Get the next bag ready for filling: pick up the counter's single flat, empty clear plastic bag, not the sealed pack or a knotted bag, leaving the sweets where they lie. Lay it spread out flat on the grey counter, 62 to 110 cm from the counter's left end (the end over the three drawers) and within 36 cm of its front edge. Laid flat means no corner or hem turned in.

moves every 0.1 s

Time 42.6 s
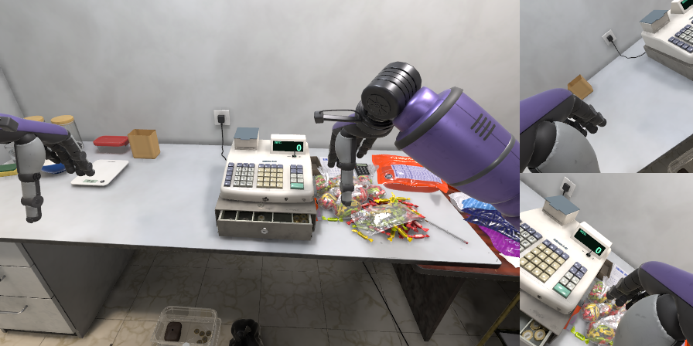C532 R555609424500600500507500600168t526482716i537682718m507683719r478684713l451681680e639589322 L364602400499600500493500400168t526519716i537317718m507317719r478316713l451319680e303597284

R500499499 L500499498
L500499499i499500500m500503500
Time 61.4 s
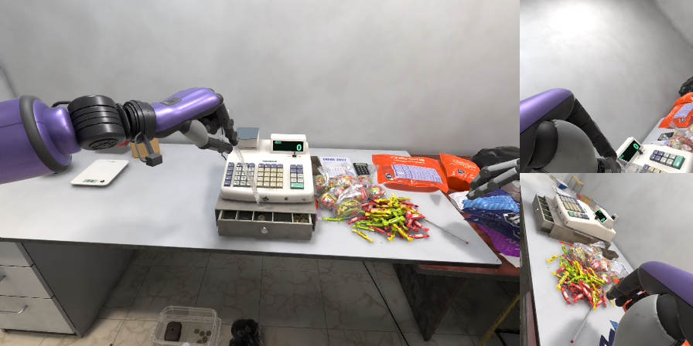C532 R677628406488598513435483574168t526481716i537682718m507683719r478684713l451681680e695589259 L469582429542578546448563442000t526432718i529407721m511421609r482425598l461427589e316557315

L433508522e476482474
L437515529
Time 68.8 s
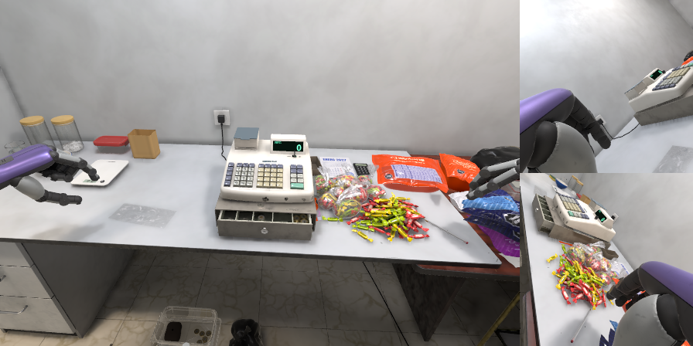C532 R677628406488598513435483574168t526481716i537682718m507683719r478684713l451681680e695589259 L352624434541579546447561441036t526461718i527374720m511424630r483430616l463432604e289583263

hold
hold
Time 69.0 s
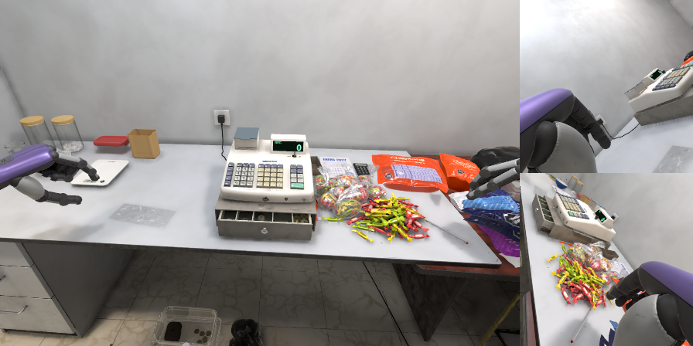C532 R677628406488598513435483574168t526481716i537682718m507683719r478684713l451681680e695589259 L352624434541579545447561441036t526461718i527374720m511424630r483430616l463432604e289583263

hold
hold
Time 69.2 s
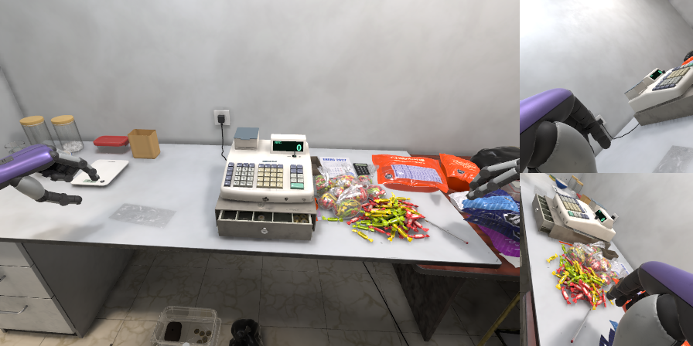C532 R677628406488598513435483574168t526481716i537682718m507683719r478684713l451681680e695589259 L352624434541579545447561441036t526461718i527374720m511424630r483430616l463432604e289583263

hold
hold
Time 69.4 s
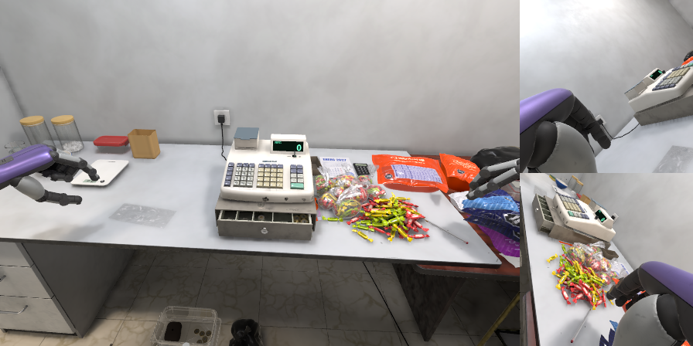C532 R677628406488598513435483574168t526481716i537682718m507683719r478684713l451681680e695589259 L352624434541579545447561441036t526461718i527374720m511424630r483430616l463432604e289583263

hold
hold
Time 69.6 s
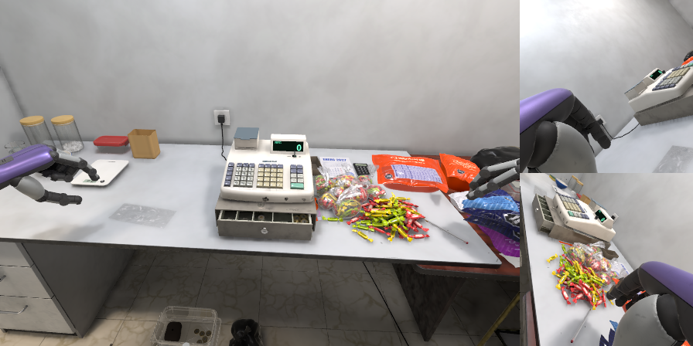C532 R677628406488598513435483574168t526481716i537682718m507683719r478684713l451681680e695589259 L352624434541579545447561441036t526461718i527374720m511424630r483430616l463432604e289583263

done
